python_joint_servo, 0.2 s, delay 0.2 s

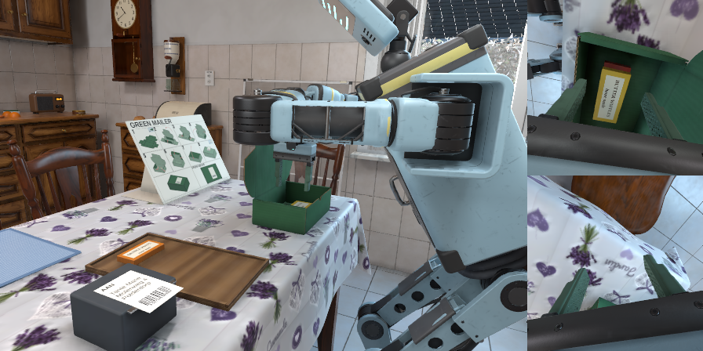R joints 110 81 -76 114 -90 96 -87, 423 -434 151, -1 -1 -100, -86 -52 1, 75. L joints 119 8 -90 111 -92 90 -1, 365 -42 123, 1 -1 -100, 97 -24 1, 76. Torso joints 371. Base. Camera 246 968 394, 19 -95 -24, -98 -21 3
right.servo_j([1.928, 1.407, -1.324, 1.997, -1.562, 1.677, -1.527])
right.gripper.move(0.075)
left.servo_j([2.069, 0.132, -1.570, 1.931, -1.597, 1.570, -0.017])
left.gripper.move(0.076)
torso.move(0.371)
base.move(0.000, 0.000, 0.000)

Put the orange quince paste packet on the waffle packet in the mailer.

right.servo_j([1.928, 1.406, -1.324, 1.997, -1.563, 1.677, -1.527])
left.servo_j([2.061, 0.488, -1.558, 2.102, -1.595, 1.580, -0.202])
